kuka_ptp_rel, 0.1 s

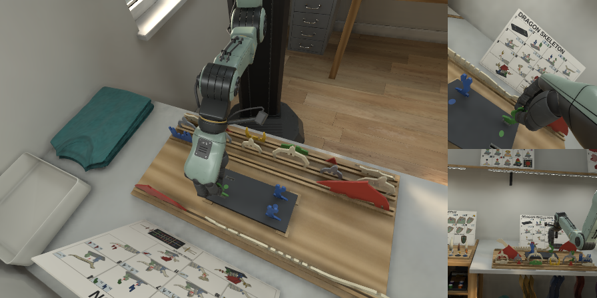R joints 7 19 90 -9 -71 13, 710 -93 114, 3 -2 -100, 94 -34 4, 0, tips 20 45 148, 31 65 150, 8 65 149, -13 51 67. Torso joints 720. Base. Camera 936 26 656, -52 -17 -84, -10 99 -14

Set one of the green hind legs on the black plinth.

PTP_REL {A1 -0.24, A2 -0.48, A3 0.28, A4 -0.65, A5 0.76, A6 0.51}
GRIP(0.0)
